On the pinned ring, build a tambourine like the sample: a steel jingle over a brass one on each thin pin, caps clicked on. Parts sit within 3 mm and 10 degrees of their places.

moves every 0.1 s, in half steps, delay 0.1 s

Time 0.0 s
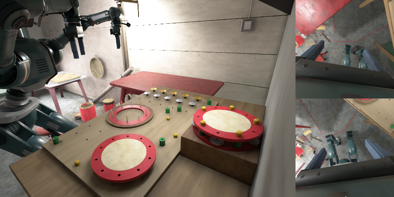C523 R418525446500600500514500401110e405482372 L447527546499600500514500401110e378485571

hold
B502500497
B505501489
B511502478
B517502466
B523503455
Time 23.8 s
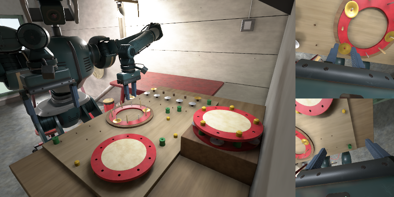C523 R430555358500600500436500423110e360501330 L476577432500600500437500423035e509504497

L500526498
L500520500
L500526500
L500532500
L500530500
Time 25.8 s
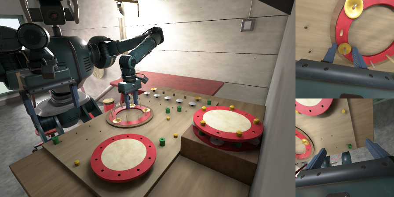C523 R430555358500600500436500423110e360501330 L476586432500600500437500423044e511509495

L500458502e492474511
L501446504e491474517
L511452518500500500506e492484537
L525470543e491500565
L537484569e486516595
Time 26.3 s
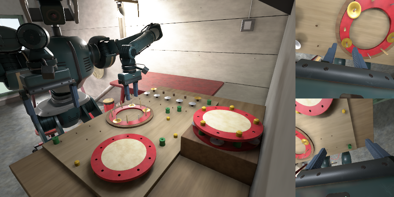C523 R430555358500600500436500423110e360501330 L479575437501600500437500423050e508504504

L546490585
L551492594
L552494596
L552498596
L552500596
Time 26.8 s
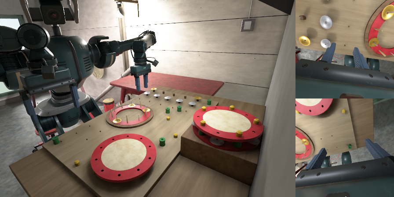C523 R430555358500600500436500423110e360501330 L492573461500600499437499423050e498517536

L554502597
L554502597
L548502585
L537504567e451542536
L525502543e473528518
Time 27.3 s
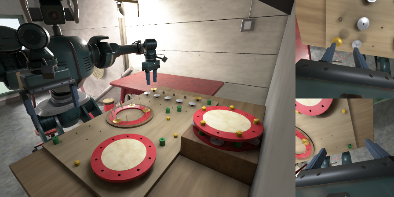C523 R430555358500600500436500423110e360501330 L504574484500600499437499423050e481532554

L513500518e491512505
hold
hold
hold
L498520500
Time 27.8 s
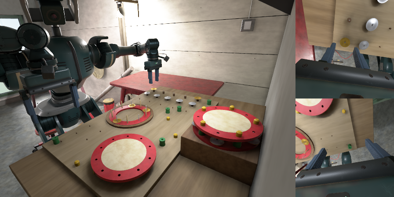C523 R430555358500600500436500423110e360501330 L505574486500600500437500423050e479533555

L498540500
L498548500
L500546500
L500532500
L500518500
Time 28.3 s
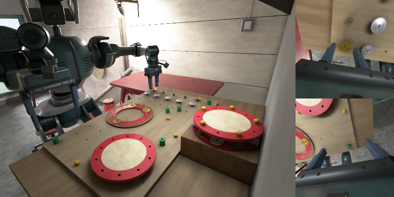C523 R430555358500600500436500423110e360501330 L505585486500600500437500423050e478534556

hold
L500502500
hold
L500500500500500500476
hold
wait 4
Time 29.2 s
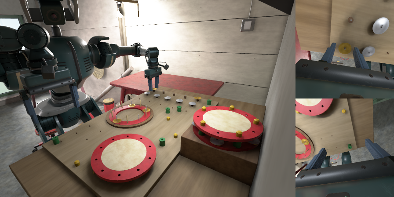C523 R430555358500600500436500423110e360501330 L505586486500600500437500423045e478534556

hold
hold
hold
hold
L500492500
L500476500
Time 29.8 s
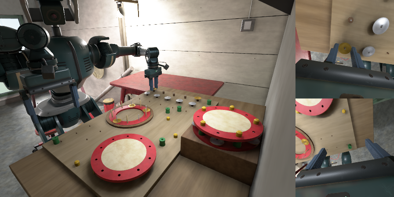C523 R430555358500600500436500423110e360501330 L505585486500600500437500423035e478534556

L493466491
L482466475
L466472451
L447480428
L438486412
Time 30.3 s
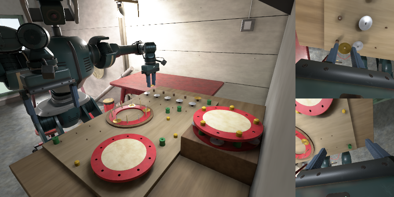C523 R430555358500600500436500423110e360501330 L498577476501600500437501423035e486528550

L434490410e573428417
L434494410e570422402
L434494411
L432498409500500502500
L433500407
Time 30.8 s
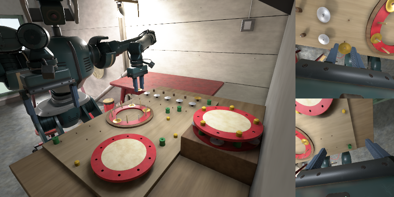C523 R430555358500600500436500423110e360501330 L481575453501600501437501423035e504509522

L435500408
L435500408e516460359
L435502408e504466361
L435502408e491476364
L441502417e485486386
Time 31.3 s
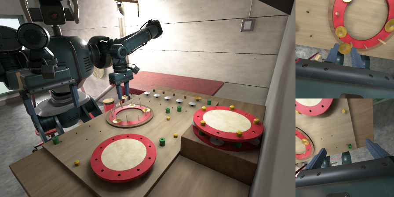C523 R430555358500600500436500423110e360501330 L462576426501600501437501423035e507499485

L454502435498500502500e482492414
L472502461
L489500482
hold
hold
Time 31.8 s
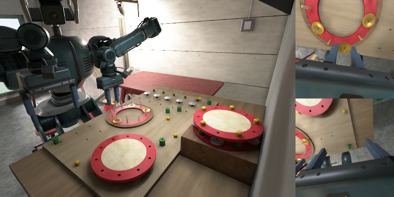C523 R430555358500600500436500423110e360501330 L457576419500600500437500423035e505498472

hold
L500514500
L500526498
L500526498
L500520500
L500526502
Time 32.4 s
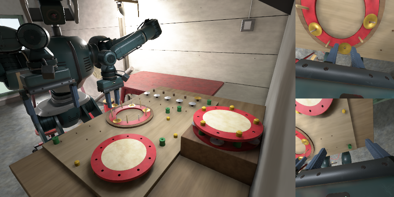C523 R430555358500600500436500423110e360501330 L457580419500600500437500423035e505501470

L500532500
L500530500
L502522500
hold
hold
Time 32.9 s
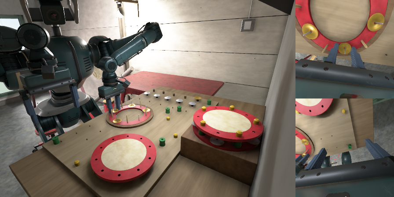C523 R430555358500600500436500423110e360501330 L458587419500600500437500423035e506504469

hold
L500502500500500500510
L500502500500500500509
hold
hold
L500492500
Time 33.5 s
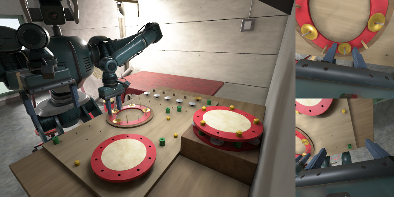C523 R430555358500600500436500423110e360501330 L457587419500600500437500423044e506504468

L500476500
L502458500
L504446501e494468521
L522452504500500500506
L549472510
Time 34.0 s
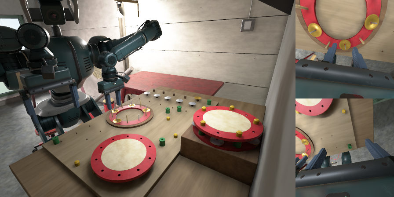C523 R430555358500600500436500423110e360501330 L458578419500600500437500423045e505499474

L574488517
L594492522
L603494524
L607494527e507514576
L605496526e503512567
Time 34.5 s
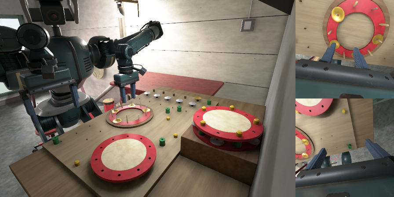C523 R430555358500600500436500423110e360501330 L480575424500600500437500423050e509503494

L605496524e500514557
L605498524e500518549
L605498524e499516540
L605498524e499514530
L605498524e498510522
